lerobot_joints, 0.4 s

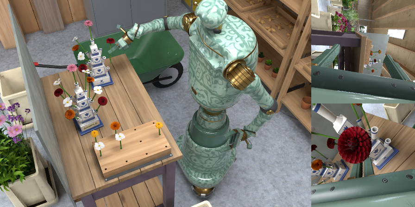R joints 8 58 1 126 53 -84 99, 497 -422 1091, 80 -17 -58, -48 -77 -43, 5. L joints -38 10 -23 56 -7 113 -147, 80 264 783, 97 15 17, -15 -13 98, 110. Torso joints 397. Base. Camera 812 1092 2330, -24 -62 -75, -92 39 -3
{"right_j1.pos": 7.5, "right_j2.pos": 58.3, "right_j3.pos": 1.4, "right_j4.pos": 126.3, "right_j5.pos": 53.0, "right_j6.pos": -83.8, "right_j7.pos": 99.4, "right_grip.pos": 5, "left_j1.pos": -38.1, "left_j2.pos": 10.3, "left_j3.pos": -22.9, "left_j4.pos": 56.3, "left_j5.pos": -7.5, "left_j6.pos": 113.3, "left_j7.pos": -147.3, "left_grip.pos": 100, "t1.pos": 396.6, "forward.pos": 0.0, "left.pos": 0.0, "turn_left.pos": 0.0}

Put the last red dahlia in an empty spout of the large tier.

{"right_j1.pos": 5.6, "right_j2.pos": 59.7, "right_j3.pos": 8.1, "right_j4.pos": 118.4, "right_j5.pos": 54.7, "right_j6.pos": -89.6, "right_j7.pos": 108.8, "right_grip.pos": 6, "left_j1.pos": -38.1, "left_j2.pos": 10.3, "left_j3.pos": -22.9, "left_j4.pos": 56.3, "left_j5.pos": -7.5, "left_j6.pos": 113.4, "left_j7.pos": -147.3, "left_grip.pos": 100, "t1.pos": 396.7, "forward.pos": 0.0, "left.pos": -0.1, "turn_left.pos": 0.0}
